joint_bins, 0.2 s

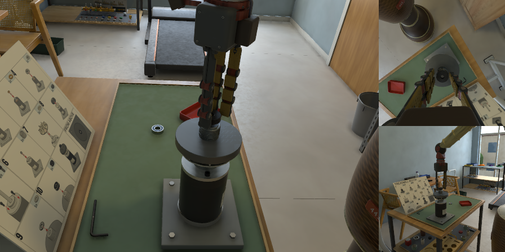R joints 10 11 23 91 0 54 -143, 595 -95 273, 0 0 -100, 73 69 0, 42. Torso joints 249. Base. Camera 790 340 568, -27 -77 -57, -95 29 6

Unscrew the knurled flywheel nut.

128 128 128 128 128 129 219 81 128 128 128 128
